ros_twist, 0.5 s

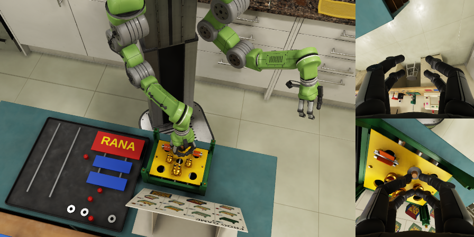R 435 -94 115, 13 2 -99, 1 100 2, 13, tips 18 -13 146, 18 16 147, -18 7 144, -18 -7 144. L 480 432 256, 37 21 -90, -60 80 -5, 43, tips 18 30 146, 18 -29 146, -18 -30 146, -18 29 146. Base. Camera 980 -287 1363, -49 15 -86, 30 96 0

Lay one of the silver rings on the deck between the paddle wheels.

right_twist: {linear: {x: 0.001, y: 0.000, z: -0.041}, angular: {x: 0.00, y: 0.00, z: 0.00}}
right_gripper: {position: 0.052}
right_thumb: {thumb_x: 0.000, thumb_y: -0.054, thumb_z: 0.005}
right_index: {index_x: 0.000, index_y: 0.056, index_z: 0.008}
right_middle: {middle_x: 0.000, middle_y: 0.056, middle_z: 0.008}
right_ring: {ring_x: 0.000, ring_y: -0.057, ring_z: 0.007}
left_twist: {linear: {x: 0.000, y: 0.000, z: 0.000}, angular: {x: 0.00, y: 0.00, z: 0.00}}
left_gripper: {position: 0.043}
left_thumb: {thumb_x: 0.000, thumb_y: 0.000, thumb_z: 0.000}
left_index: {index_x: 0.000, index_y: 0.000, index_z: 0.000}
left_middle: {middle_x: 0.000, middle_y: 0.000, middle_z: 0.000}
left_ring: {ring_x: 0.000, ring_y: 0.000, ring_z: 0.000}
cmd_vel: {linear: {x: 0.000, y: 0.000}, angular: {z: 0.000}}
